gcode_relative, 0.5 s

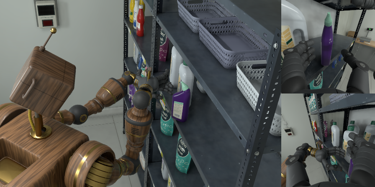R 625 -147 257, 95 32 -2, 32 -95 0, 109, tips 0 -65 145, 23 62 147, 0 62 147, -23 62 147. L 703 -179 116, -9 -100 0, -100 9 0, 73, tips 0 46 145, 23 -44 146, 0 -44 146, -23 -44 146. Camera -640 -839 1094, 72 43 -55, 53 -85 3

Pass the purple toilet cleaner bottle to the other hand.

T1 G91 G1 X0.4 Y18.0 Z20.6 A0.1 B-1.0 C1.8 S108.7
T2 G91 G1 X-0.5 Y-1.8 Z-0.3 A0.0 B0.0 C0.0 S73.1
